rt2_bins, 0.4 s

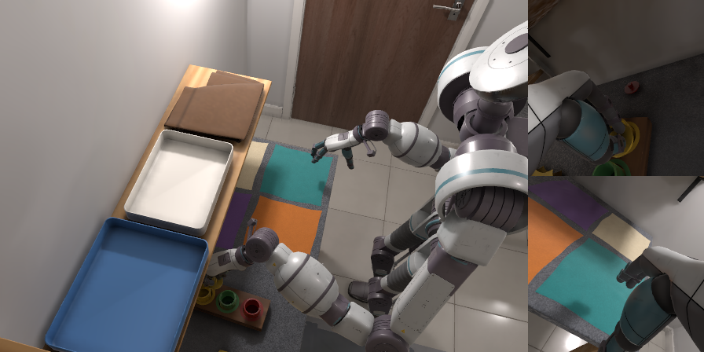R 355 -218 112, 0 0 -100, 100 0 0, 119, tips 21 -14 152, 30 130 154, 6 130 155. L 659 346 113, 13 6 -99, -88 -46 -14, 4, tips 22 -45 152, 30 -68 154, 6 -72 154. Base. Camera 420 898 1522, 10 -57 -82, -97 -23 4

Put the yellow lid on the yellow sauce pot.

0 128 128 128 128 128 128 0 128 128 128 128 128 128 128 128 128 130 149 128 128 128 128 255 128 128 128 128 128 128 128 128 128 128 128 128
